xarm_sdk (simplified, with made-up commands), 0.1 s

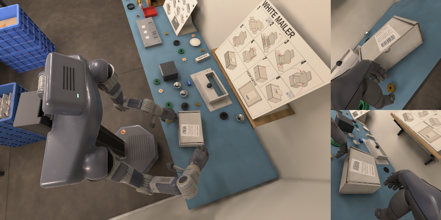R 497 -212 959, 17 16 -97, 61 76 23, 62, tips 15 8 125, 21 85 126, 4 85 125, -12 86 121, -28 88 109. L 385 42 838, 0 0 -100, -99 17 0, 41, tips 15 -19 125, 21 -75 125, 4 -75 125, -13 -76 122, -27 -78 109. Base. Camera 341 -281 1824, 3 38 -93, 99 -14 -2
right.set_servo_cartesian([497.1, -211.6, 959.4, 166.8, 1.7, 140.9])
right.set_gripper_position(550)
right.move_thumb(14.9, 8.1, 124.5)
right.move_index(21.2, 85.0, 125.6)
right.move_middle(4.0, 85.4, 125.4)
right.move_ring(-12.2, 85.8, 121.4)
right.move_little(-27.5, 87.8, 109.5)
left.set_servo_cartesian([385.0, 41.9, 837.9, -179.8, 0.1, -99.7])
left.set_gripper_position(365)
left.move_thumb(15.1, -19.1, 124.7)
left.move_index(20.9, -75.3, 125.5)
left.move_middle(4.0, -75.2, 125.2)
left.move_ring(-12.6, -75.7, 121.8)
left.move_little(-27.3, -77.8, 109.2)
base.move(0.0, 0.0, 0.0)

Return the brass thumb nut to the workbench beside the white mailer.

right.set_servo_cartesian([496.9, -211.5, 959.5, 166.7, 1.6, 140.9])
right.set_gripper_position(551)
right.move_thumb(15.0, 7.8, 124.5)
right.move_index(21.2, 85.2, 125.6)
right.move_middle(4.0, 85.8, 125.5)
right.move_ring(-12.2, 86.3, 121.4)
right.move_little(-27.6, 87.5, 109.5)
left.set_servo_cartesian([385.2, 43.3, 844.4, -179.6, 0.1, -99.7])
left.set_gripper_position(382)
left.move_thumb(15.2, -16.9, 124.7)
left.move_index(21.0, -76.8, 125.5)
left.move_middle(4.0, -76.7, 125.2)
left.move_ring(-12.6, -77.3, 121.8)
left.move_little(-27.3, -79.4, 109.2)
base.move(-0.1, 0.0, 0.0)
